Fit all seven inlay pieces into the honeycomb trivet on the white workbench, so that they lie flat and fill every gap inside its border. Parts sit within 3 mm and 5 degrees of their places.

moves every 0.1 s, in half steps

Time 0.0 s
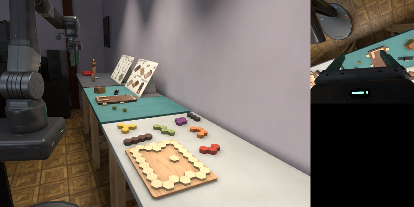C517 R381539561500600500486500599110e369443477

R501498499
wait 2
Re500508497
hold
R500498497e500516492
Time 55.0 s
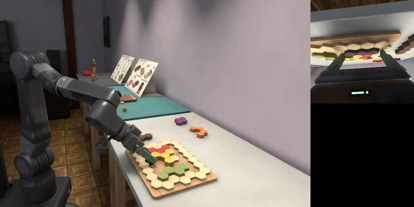C517 R498600416565571529459501591110e384526443

R500480500
R500470503500500500472
R506470516500496500500
R515474535500492500500
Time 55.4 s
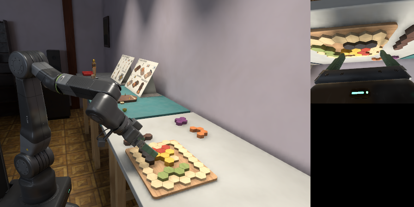C517 R499594418564571530457501590109e383526444

R524484556500488500500
R532490574500484500500
R538496587500482500500
R542498594500480500500
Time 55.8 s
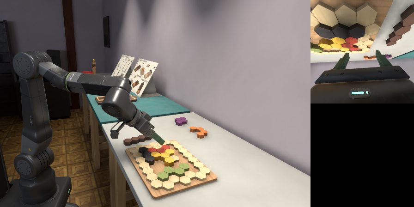C517 R507592435560571537447501585082e386526445

R540500596500478500500
R540500596501478499500
R540500596501480499500
R540498596500480500500
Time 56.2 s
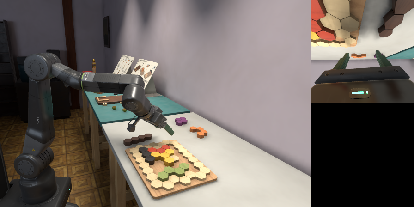C517 R516592455553571546434500575082e394528447

R539498594500480500500
R541498593500480500500
R541498593500478500500
R539498594503478500500
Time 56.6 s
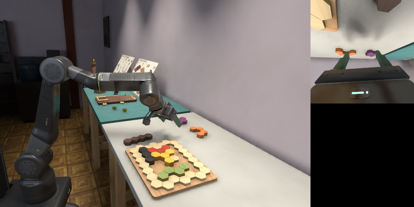C517 R525592476545572554423500564082e405531451

R539498594503480500500
R539498594500480500500
R539500594500480500500
R539504591501480499500
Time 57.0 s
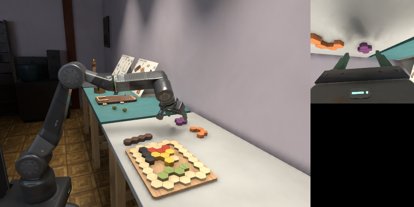C517 R534593496536572560414499551082e418537457

R535508584501480499500
R532512574501484499500
R524514556500488500500
R515512538500492500500
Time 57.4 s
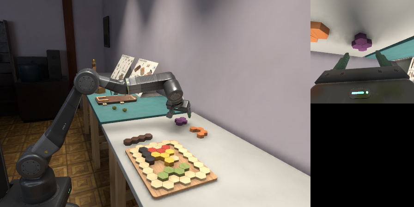C517 R540596511528572563409499541082e429544463

R506506519501496499500
hold
hold
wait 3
R499498499
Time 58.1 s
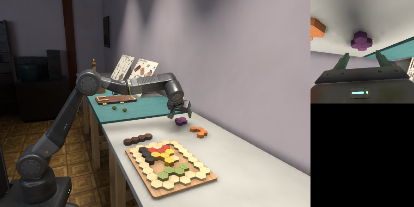C517 R541596512528571564409500541082e431545464

R497498497
hold
hold
hold
R499508501
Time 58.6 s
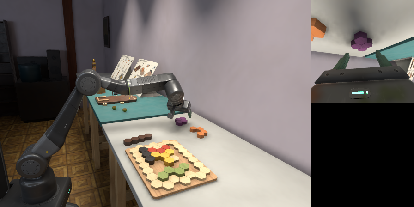C517 R541596512528571564409500541082e431545464

R499518501
R499522501
R497520500
R497518500
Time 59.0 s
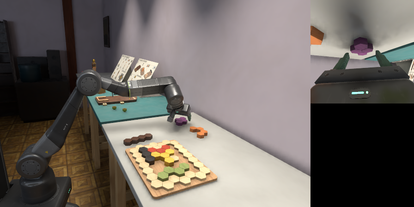C517 R540601512528571564409500541082e431545464

R499512499499500499500
hold
hold
R499498501500500500460
R499498501500500500460
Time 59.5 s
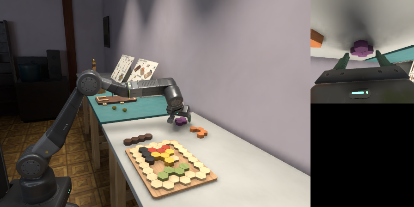C517 R541603512529571564409500541082e431545465

R499500499500500500460
R499498499
R499498499500500500460
R497498500500500500490
R497496500500500500490
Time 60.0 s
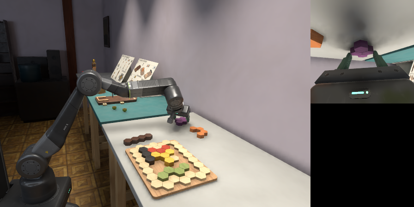C517 R541603512529572564409500541066e432545465

R499484499500500500490
R499470499
R498460491501506499500
R495458480501514499500
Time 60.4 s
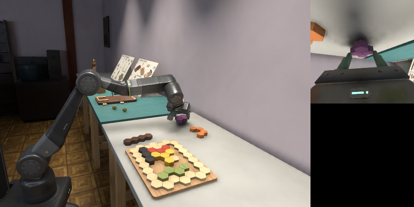C517 R541598512530571564409500542066e430545464

R492462467500522500500
R491472457500530500500
R491484451500536500500
R490494447500538500500
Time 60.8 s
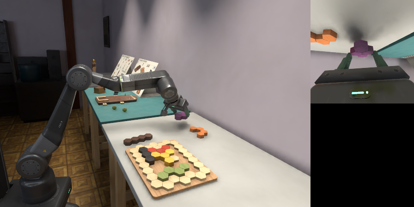C517 R539592503542571556420500560066e422539462

R489498446500538500500
R490498444500538500500
R489498446500538500500
R489500446499538499500
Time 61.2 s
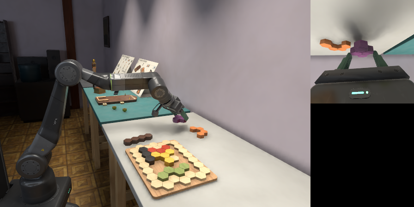C517 R537592491556571542440499580066e412534459

R487498444499540499500
R487498444500540500500
R487498444500538500500
R487500444500538500500
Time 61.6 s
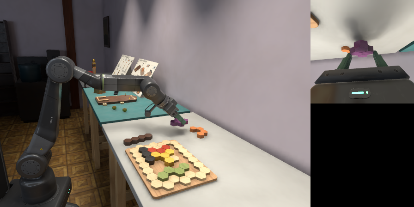C517 R535592481565571527463500593066e405531458

R484498444500538500500
R484498444500540500500
R484496444500540500500
R484498444500540500500
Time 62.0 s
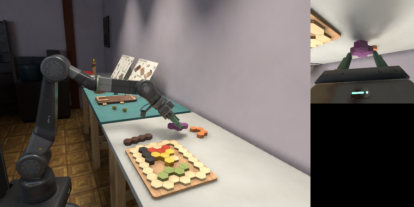C517 R532592467570571504494500600066e401530457

R483498442500538500500
R483500442500538500500
R483498442500540500500
R483498442500540500500
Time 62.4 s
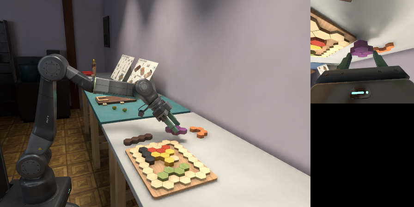C517 R529592455568571484523500597066e400529456

R482498444500540500500
R482500444500538500500
R482500444500538500500
R479498444500538500500
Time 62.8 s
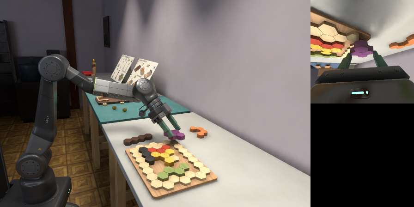C517 R525592442561571466550499587066e401530456

R480498445500540500500
R480498445500540500500
R480500445499538501500
R479498447497538500500
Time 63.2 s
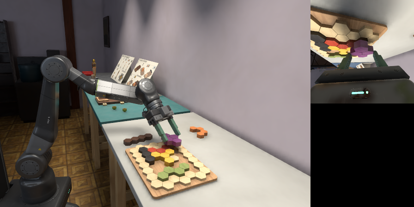C517 R521592431548572449573500569066e404530455

R479498447499538499500
R477498445500538500500
R477498448500540500500
R477498448500540500500
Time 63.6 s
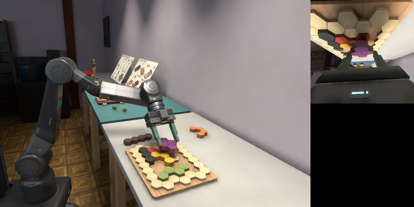C517 R516592419532571437589500545066e408532454

R477498448500538500500
R477500448500538500500
R477500448500538500500
R477500451500538500500
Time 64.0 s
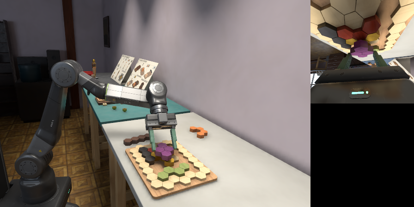C517 R512592409515572432598500521066e415535452

R478502455499536501500
R481506461499532501500
R486506470500524500500
R490504480500516500500
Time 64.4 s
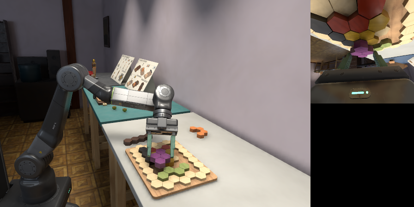C517 R508593399496572430600500494066e421538450

R493502490
hold
hold
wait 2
R497498503
